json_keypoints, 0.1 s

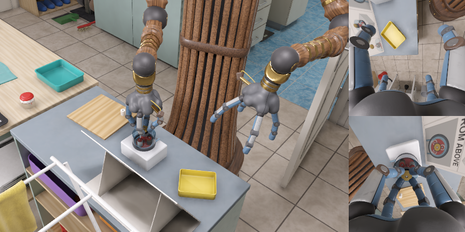R 642 -118 156, 0 0 -100, 11 -99 1, 24, tips 0 -22 178, 21 1 178, 0 22 179, -23 -1 178. L 633 247 264, 9 -25 -96, -97 -23 -3, 195, tips 0 110 179, 110 0 179, 0 -110 179, -110 0 179. Camera 1584 241 1069, -74 -19 -64, -29 95 5
{"right": {"points": [641.5, -117.7, 276.1, 639.5, -96.5, 155.9, 644.3, -140.1, 156.2], "thumb": [0.0, -21.8, 178.4], "index": [20.9, 0.7, 178.5], "middle": [-0.3, 21.6, 178.9], "ring": [-22.7, -0.9, 178.4]}, "left": {"points": [622.3, 276.7, 379.8, 528.2, 221.6, 261.0, 737.6, 271.8, 267.2], "thumb": [0.0, 109.8, 178.8], "index": [109.9, 0.0, 178.8], "middle": [0.0, -109.9, 178.8], "ring": [-109.9, 0.0, 178.8]}}

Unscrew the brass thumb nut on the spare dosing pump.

{"right": {"points": [641.6, -117.8, 276.8, 634.7, -105.7, 156.8, 649.4, -130.7, 156.9], "thumb": [0.0, -12.7, 173.9], "index": [8.9, -1.3, 172.5], "middle": [0.7, 8.7, 172.7], "ring": [-9.8, 1.1, 172.4]}, "left": {"points": [622.0, 276.4, 379.9, 528.0, 221.5, 260.9, 737.4, 271.7, 267.4]}}
